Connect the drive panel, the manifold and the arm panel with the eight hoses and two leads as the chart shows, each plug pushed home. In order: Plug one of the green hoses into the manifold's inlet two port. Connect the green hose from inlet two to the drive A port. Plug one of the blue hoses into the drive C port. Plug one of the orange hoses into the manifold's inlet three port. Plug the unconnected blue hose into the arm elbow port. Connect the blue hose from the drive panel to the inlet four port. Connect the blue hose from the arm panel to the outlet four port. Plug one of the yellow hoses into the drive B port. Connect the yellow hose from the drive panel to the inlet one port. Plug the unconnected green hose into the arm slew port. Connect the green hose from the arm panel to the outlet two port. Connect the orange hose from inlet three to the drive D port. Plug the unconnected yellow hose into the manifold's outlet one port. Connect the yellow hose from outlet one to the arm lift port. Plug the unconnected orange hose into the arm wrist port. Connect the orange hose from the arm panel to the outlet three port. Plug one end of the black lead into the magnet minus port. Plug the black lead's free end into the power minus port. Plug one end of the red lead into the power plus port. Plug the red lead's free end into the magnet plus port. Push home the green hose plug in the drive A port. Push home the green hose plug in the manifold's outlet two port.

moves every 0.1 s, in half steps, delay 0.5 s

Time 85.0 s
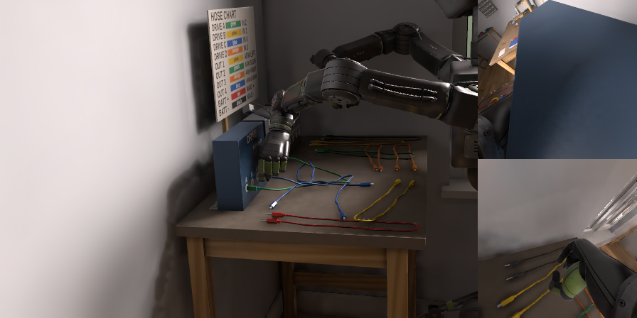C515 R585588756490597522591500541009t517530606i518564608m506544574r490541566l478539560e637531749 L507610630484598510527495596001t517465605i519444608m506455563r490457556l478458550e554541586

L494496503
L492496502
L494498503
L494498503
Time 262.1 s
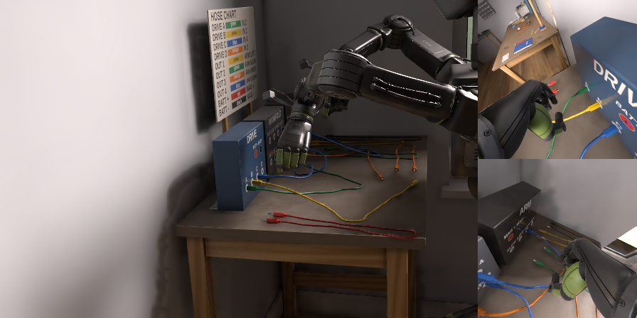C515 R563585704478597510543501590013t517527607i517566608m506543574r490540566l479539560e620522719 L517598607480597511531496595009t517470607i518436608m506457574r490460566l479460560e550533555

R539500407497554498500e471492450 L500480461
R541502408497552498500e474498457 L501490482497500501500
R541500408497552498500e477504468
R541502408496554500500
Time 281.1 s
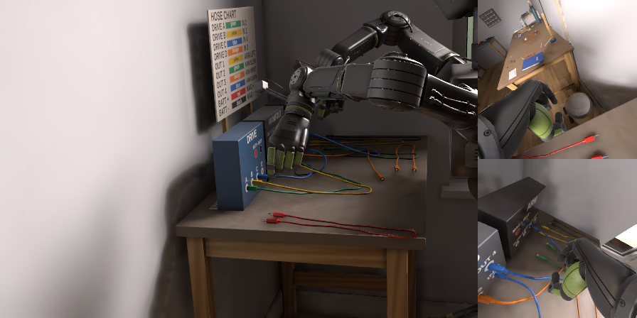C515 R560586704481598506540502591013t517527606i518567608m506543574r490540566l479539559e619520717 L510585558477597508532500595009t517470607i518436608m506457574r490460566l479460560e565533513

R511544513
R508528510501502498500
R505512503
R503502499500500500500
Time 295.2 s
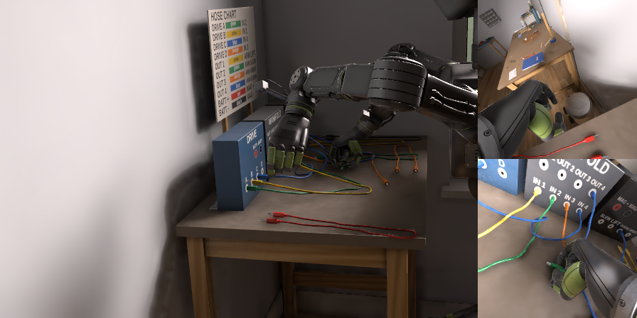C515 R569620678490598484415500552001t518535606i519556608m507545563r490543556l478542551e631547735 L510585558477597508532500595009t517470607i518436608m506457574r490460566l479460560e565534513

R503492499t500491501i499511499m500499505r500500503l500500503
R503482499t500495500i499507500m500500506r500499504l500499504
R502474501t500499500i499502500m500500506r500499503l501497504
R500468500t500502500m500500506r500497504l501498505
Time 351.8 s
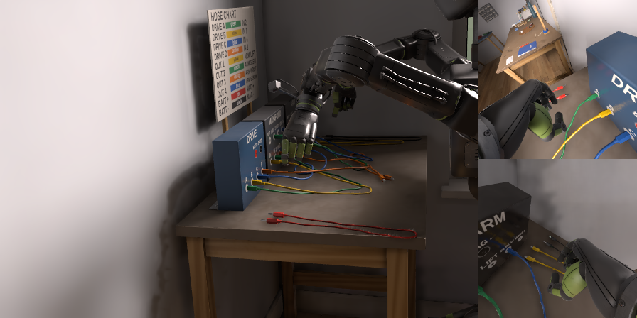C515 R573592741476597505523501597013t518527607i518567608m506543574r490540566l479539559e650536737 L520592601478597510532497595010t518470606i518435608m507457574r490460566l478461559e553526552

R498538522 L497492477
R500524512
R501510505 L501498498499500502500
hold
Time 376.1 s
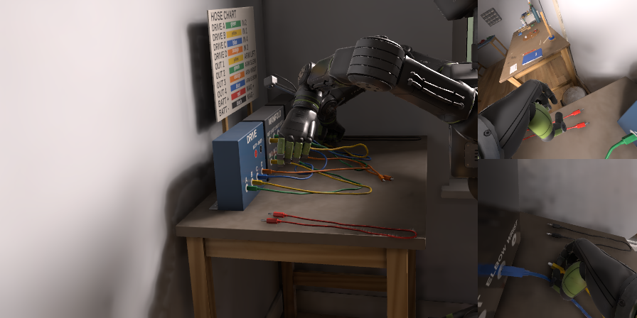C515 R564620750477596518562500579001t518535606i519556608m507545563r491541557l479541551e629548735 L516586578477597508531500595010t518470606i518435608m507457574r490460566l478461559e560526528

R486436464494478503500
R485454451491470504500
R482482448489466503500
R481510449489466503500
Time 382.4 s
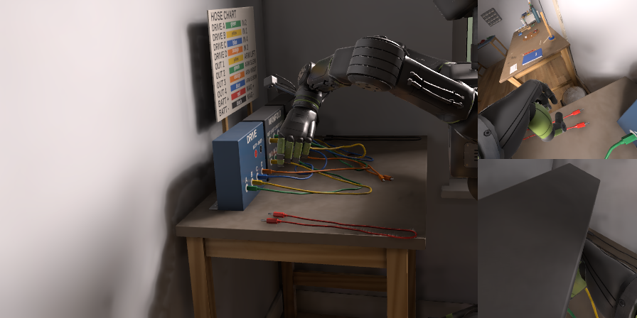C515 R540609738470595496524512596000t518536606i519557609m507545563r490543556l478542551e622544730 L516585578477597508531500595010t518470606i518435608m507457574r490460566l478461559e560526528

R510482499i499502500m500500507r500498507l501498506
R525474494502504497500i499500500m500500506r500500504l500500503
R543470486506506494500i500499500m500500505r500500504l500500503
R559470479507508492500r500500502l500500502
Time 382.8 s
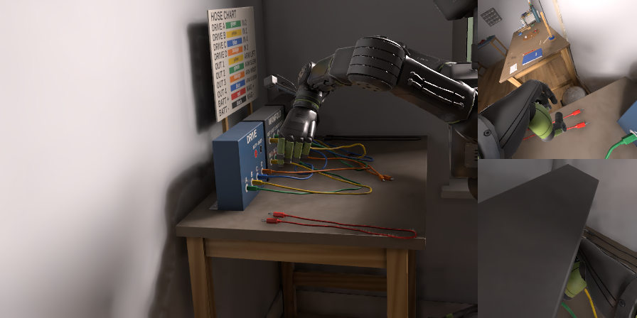C515 R540608738469595496524512596005t517533606i519560609m507545563r490543556l478542551e622544731 L516585578477597508531500595010t518470606i518435608m507457574r490460566l478461559e560526528

R565474476505508491500r500500502
R552482479504506493500m500500501r500500502
R530488488503504495500l500500501
R515494495r500499501
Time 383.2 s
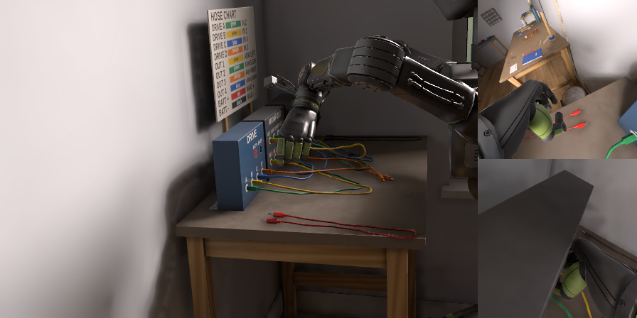C515 R542605737471596496525511596010t517530606i518565608m507544570r490541562l478540556e623543731 L516586578477597508531500595010t518470606i518435608m507457574r490460566l478461559e560526528

hold
Rl501499501
hold
hold
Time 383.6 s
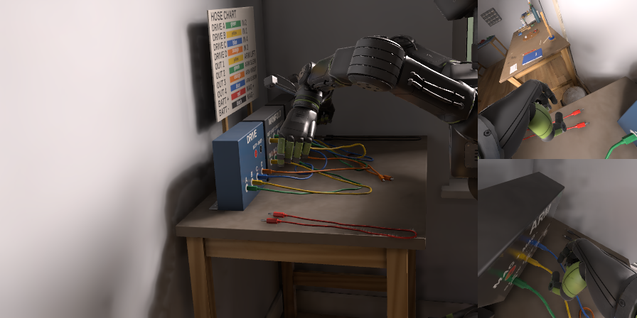C515 R555600733476597502530506595009t517530606i518564608m507544574r490541565l478540558e629540733 L517585578477597508531500595010t518470606i518435608m507457574r490460566l478461559e560526528

R502484492500494500500t500497500i499503500
R502470485500486500500e510484499
R504450474500478500500e517474499
R504438463500468500500
R504444454500460500500
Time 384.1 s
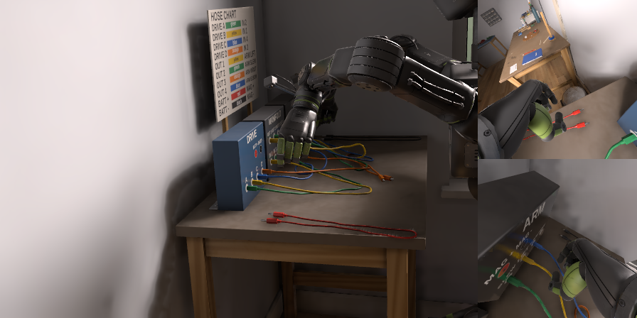C515 R557600733477597503531505595009t517530606i518564608m507544574r490540566l479539559e630539733 L516586578477597508531500595010t518470606i518435608m507457574r490460566l478461559e560526528

R505460447501454498500
R506478446501450498500
R506492443500448500500
R507496441500448500500
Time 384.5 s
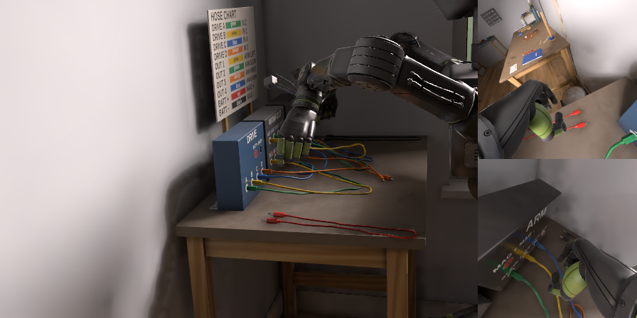C515 R557594730477597500522505597013t517527606i517567608m507544574r490540566l479539560e632536733 L516585578477597508531500595010t518470606i518435608m507457574r490460566l478461559e560526528

R508498440500446500500
R508498440500446500500
R506498439500446500500e517500503
R505498440500448500500e512502503
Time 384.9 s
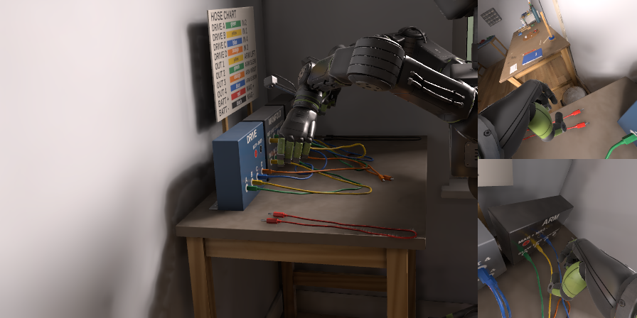C515 R558585719479598494488504599013t517527606i517567608m507544574r490540566l479539560e638534734 L516586577477597508531500595010t518470606i518435608m507457574r490460566l478461559e560526528

R505498440500448500500e510506503
R506498439500446500500
R506496439500446500500
R507496441499446502500
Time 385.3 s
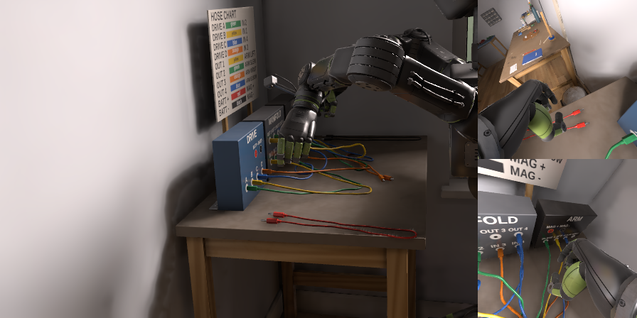C515 R559585706483598487450503587013t517527606i517567608m507544574r490540566l479539560e642536735 L516586578477597508531500595010t518470606i518435608m507457574r490460566l478461559e560526528

R507498441499446502500
R506498439499448502500
R504498438500448500500
R506498439500446500500e482496494
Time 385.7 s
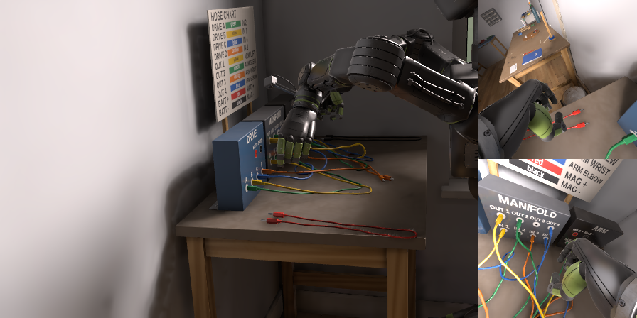C515 R560585692490598482420503560013t517527606i517567608m507544574r490540566l479539560e644536736 L516586578477597508531500595010t518470606i518435608m507457574r490460566l478461559e560526528

R505498440499448502500e480498495
R506504443499450502500e475502495
R505514445499452502500
R504530454499460502500
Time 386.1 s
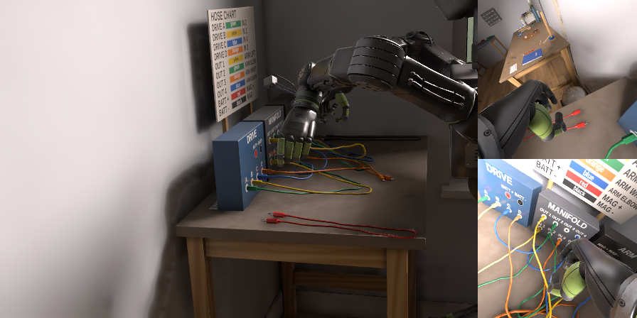C515 R562585679497598480403502524013t517527606i517567608m507544574r490540566l479539560e643538736 L516585578477597508531500595010t518470606i518435608m507457574r490460566l478461559e560526528

R505546461499466502500
R506554466499472502500
R505554473499476502500
R505542480499482502500
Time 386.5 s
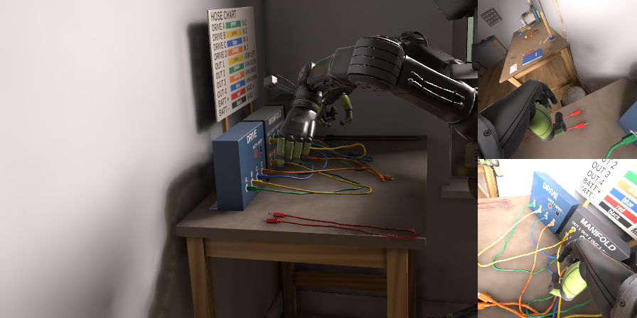C515 R563586666505598481401502484013t517527606i517567608m507544574r490540566l479539560e638537735 L516585578477597508531500595010t518470606i518435608m507457574r490460566l478461559e560526528

R504528486500490500500e486506496
R504512493500496500500
hold
R502498501
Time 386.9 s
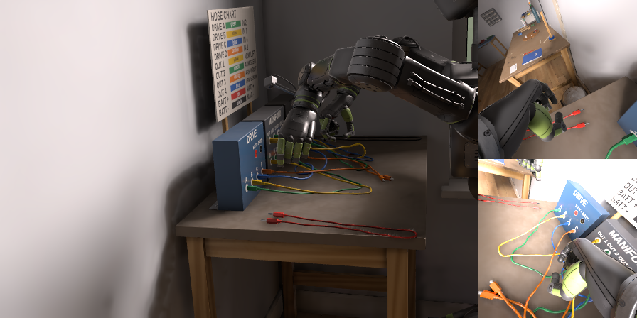C515 R564595657509598483409501458013t517527606i517567608m507544574r490540566l479539560e631542734 L516586578477597508531500595010t518470606i518435608m507457574r490460566l478461559e560526528

hold
hold
hold
B497497500
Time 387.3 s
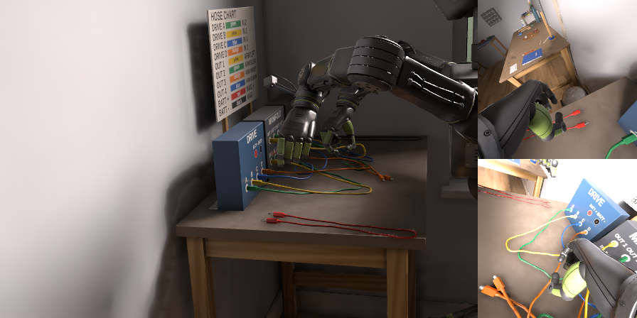C515 R564602654510598483413500450013t517527606i517567608m507544574r490540566l479539560e628544733 L516586577477597508531500595010t518470606i518435608m507457574r490460566l478461559e560526528

B487490500
B475480501
B467474501
B468475501
B476481500
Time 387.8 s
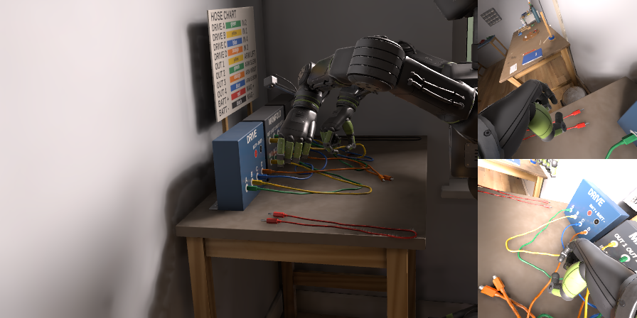C515 R564602654510598483413500450013t517527606i517567608m507544574r490540566l479539560e628544733 L516586577477597508531500595010t518470606i518435608m507457574r490460566l478461559e560526528

B489491500
hold
hold
hold
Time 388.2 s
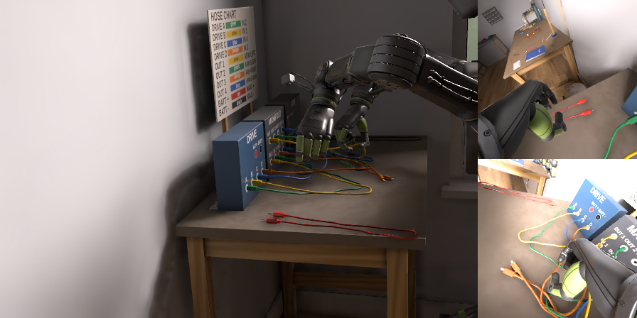C515 R578601659510598483413500450013t517527606i517567608m507544574r490540566l479539560e639544738 L530585582477597508531500595010t518470606i518435608m507457574r490460566l478461559e571525532

hold
hold
hold
hold
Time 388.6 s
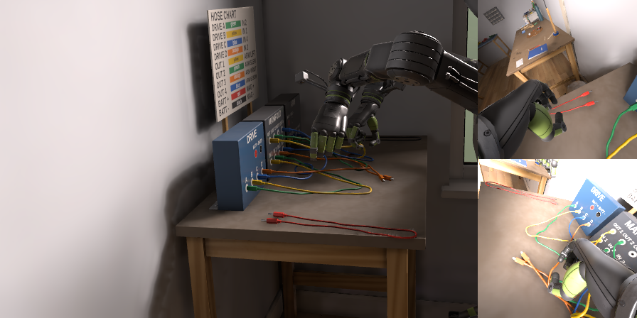C515 R582602661510598483413500450013t517527606i517567608m507544574r490540566l479539560e646544740 L535586584477597508531500595010t518470606i518435608m507457574r490460566l478461559e579526535

hold
hold
R504508500
R503520502
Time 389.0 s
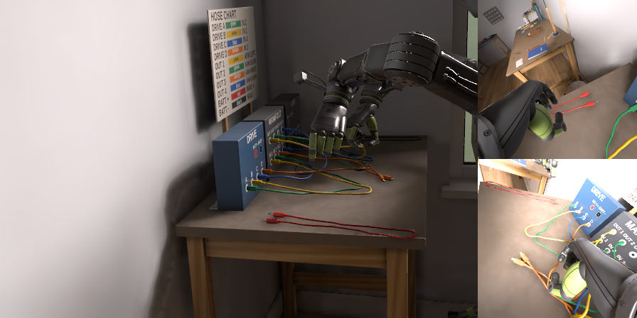C515 R583602661510598483413500450013t517527606i517567608m507544574r490540566l479539560e646544740 L535585584477597508531500595010t518470606i518435608m507457574r490460566l478461559e578526534

R503526502
R502522501
R503512499
hold
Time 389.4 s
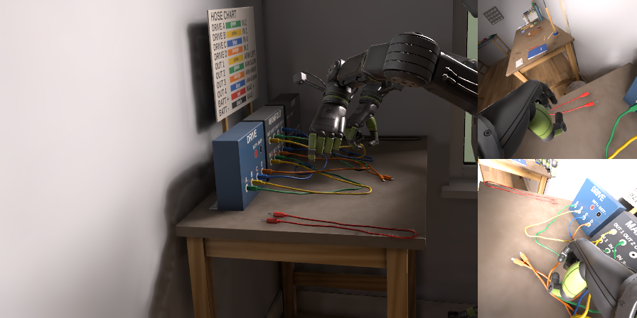C515 R582602661510598483413500450013t517527606i517567608m507544574r490540566l479539560e646544740 L535586584477597508531500595010t518470606i518435608m507457574r490460566l478461559e578526535

hold
hold
hold
R507506492500510500500t500501500i500499500
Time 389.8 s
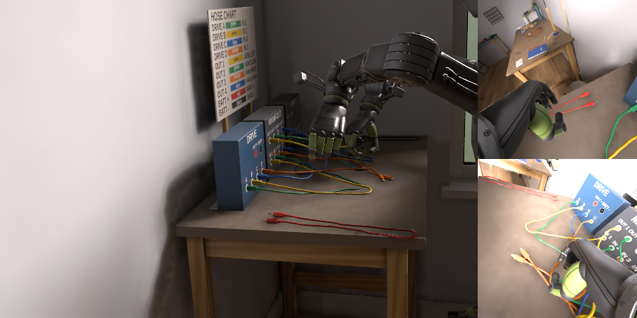C515 R583607661510598483413500450013t517527606i517567608m507544574r490540566l479539560e645547740 L535586584477597508531500595010t518470606i518435608m507457574r490460566l478461559e578526535

R512512484500522500500t500506498i501494498m500500498r500500499l500500499
R518520473502534501500t500503499i500498499m499500500r499500500l501500500
R522526467502542501500t500507498i501494498m500500499r500500498l500500499
R523528465500542500500t500501501i500499501m500500501r500500501l500500501
R518526469500536500500t500501499i500496499r500501500l500500499
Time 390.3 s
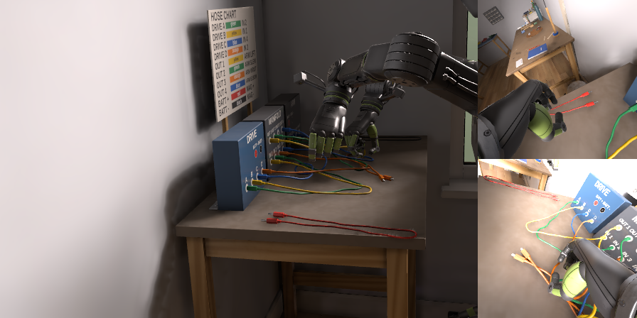C515 R583607661510598483413500451013t517527606i517567608m507544574r490540566l479539560e645547740 L535586584477597508531500595010t518470606i518435608m507457574r490460566l478461559e578526534

R511524481499522502500t500498501i500500501r500500501l500500501e466518480
R505524491499510502500t501502499i501496499m500500499r500500499l500500499
R504520498t500499501i500501501m500500501r500500501l500500501
R503514502
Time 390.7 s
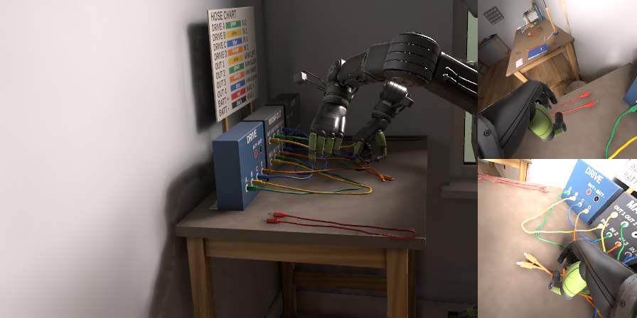C515 R587613655505598482403501475005t517533605i518562606m506544573r490540565l479539559e641548738 L535585584477597508531500595010t518470606i518435608m507457574r490460566l478461559e578526534

R502506501r500500501
hold
hold
hold
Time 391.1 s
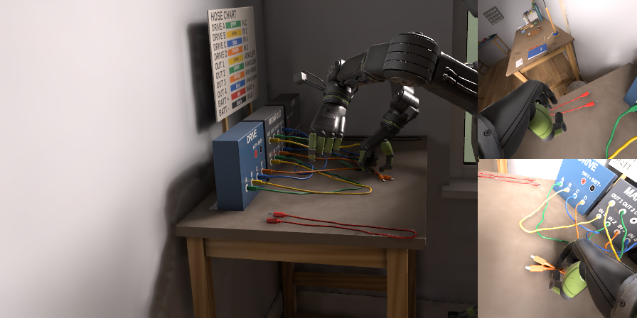C515 R588619651502598481401500490004t518533605i519560607m507544573r490540565l478539559e634553735 L535586584477597508531500595010t518470606i518435608m507457574r490460566l478461559e578526535

Rt500504500i500496500
hold
Rt500504500i500495500
Rt500503500i501495500
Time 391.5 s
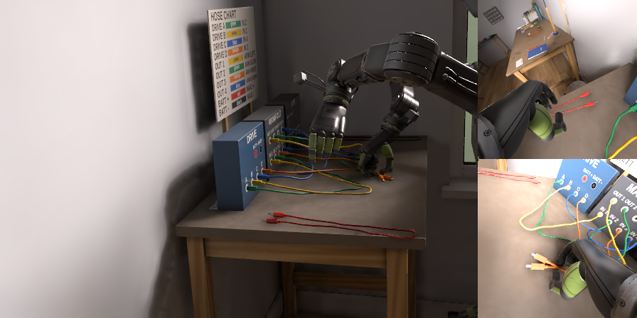C515 R588620652502598481401500490006t518532606i518562607m507544574r490540566l478539560e634554735 L535586584477597508531500595010t518470606i518435608m507457574r490460566l478461559e578526534

Ri501495500
Rt500497500i501495500
Ri500495500
Ri500495499
Ri501495499
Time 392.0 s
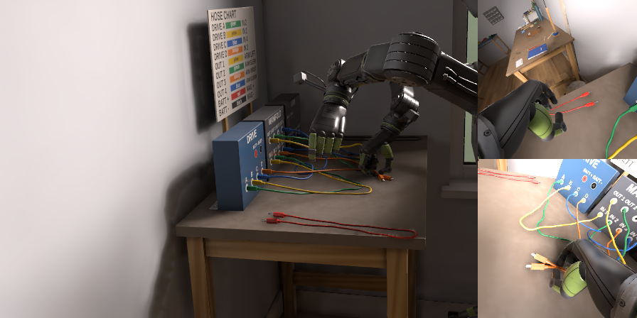C515 R588620652502598481401500489001t518535606i518558608m507544574r490540566l478539560e634554735 L535586584477597508531500595010t518470606i518435608m507457574r490460566l478461559e578526534

Rt500503499i501497498
Rt501510496i502493495m500500497r500500497l501500498
Rt501516492i502488490l501500497
Rt501517491i503486489m500500497r500500497
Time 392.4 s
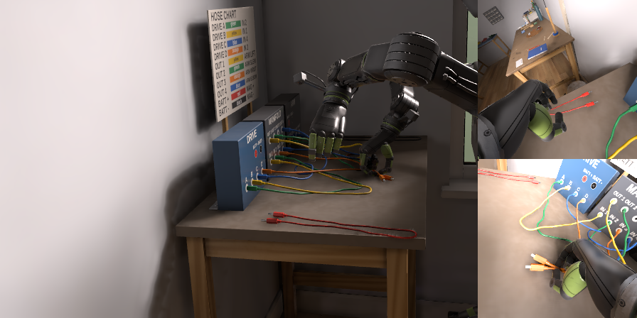C515 R588620652502598481401500489000t518534606i519553608m507544574r490540566l478539560e634554735 L535586584477597508531500595010t518470606i518435608m507457574r490460566l478461559e578526534

Rm500500497r500500497l501500497
Rm500500497r500500497
R503500502m500500497r500500497l501500498
Ri503485490m500500497r500500497l500500498
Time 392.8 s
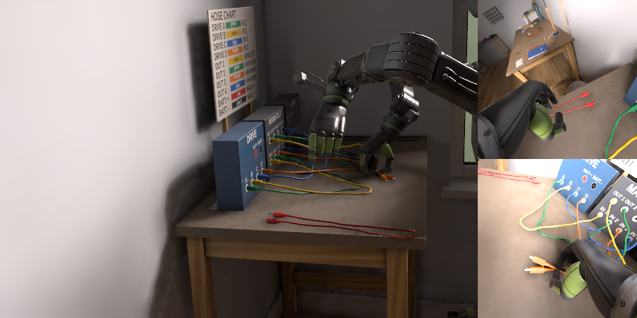C515 R588620652502598481401500489000t518534606i519551608m507544574r490540566l479539559e634554735 L535586584477597508531500595010t518470606i518435608m507457574r490460566l478461559e578526534

Rm500500497l500500498
Rm500500497r500501497l500500498
Rt501516491i503485489m500500497l500501498
Rm500500497
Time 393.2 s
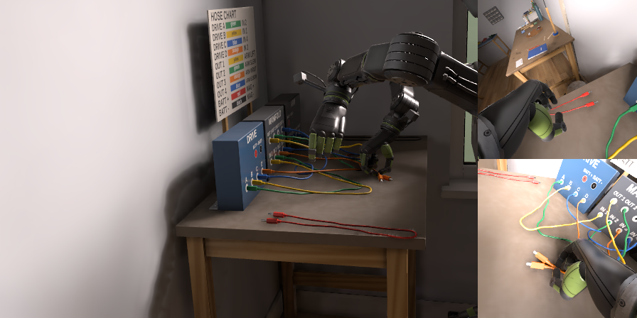C515 R588620652502598481401500489000t518536606i520550607m507544570r490540562l479539556e634554735 L535586584477597508531500595010t518470606i518435608m507457574r490460566l478461559e578526534

Rm500501498r499501499
R502494501l500501499
R501488503500502500500r500501499
R500482504500504500500r500501499l500501499
